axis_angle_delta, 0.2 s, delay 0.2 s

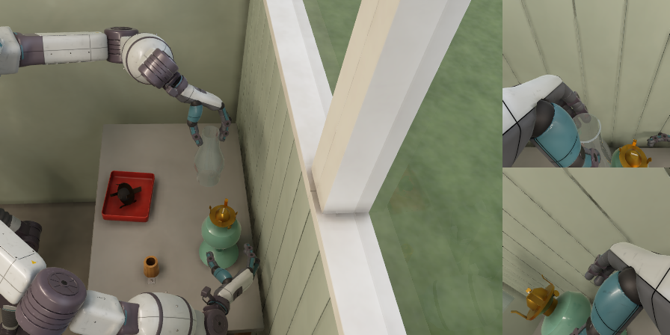R 833 -218 915, -21 95 -21, 98 22 -2, 96, tips 22 0 153, 30 116 155, 6 116 154. L 766 12 1185, 15 -40 -90, -93 -37 1, 47, tips 22 -22 153, 29 -90 155, 5 -89 154. Base. Camera 716 -1026 2292, 11 64 -76, 99 -5 10

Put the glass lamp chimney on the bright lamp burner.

right position: 0.0 0.0 0.0; gripper: 9.6; thumb: 0.0 0.0 0.0; index: 0.0 0.0 0.0; middle: 0.0 0.0 0.0
left position: 2.6 -7.3 4.5; rotation: 0.01 0.00 -1.00 12.2; gripper: 3.2; thumb: 0.1 -1.5 -0.2; index: 0.0 1.0 -0.2; middle: 0.0 0.5 -0.1
base: 0.0 0.0 0.0
